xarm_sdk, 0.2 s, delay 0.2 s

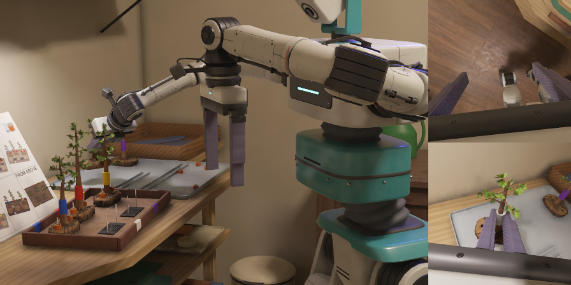R 509 -712 116, 29 -77 -57, -94 -35 0, 13. L 408 165 232, 0 0 -100, 0 -100 0, 128. Base. Camera 853 1406 559, -32 -93 -20, -94 33 -2
right.set_servo_cartesian([509.4, -712.2, 115.8, -179.6, -55.2, -69.6])
right.set_gripper_position(85)
left.set_servo_cartesian([407.6, 165.2, 231.6, 180.0, 0.0, 0.1])
left.set_gripper_position(850)
base.move(0.0, 0.0, 0.0)

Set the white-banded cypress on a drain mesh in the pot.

right.set_servo_cartesian([455.6, -629.3, 125.9, -179.9, -55.2, -69.7])
right.set_gripper_position(53)
left.set_servo_cartesian([407.8, 165.4, 231.5, 180.0, -0.1, 0.1])
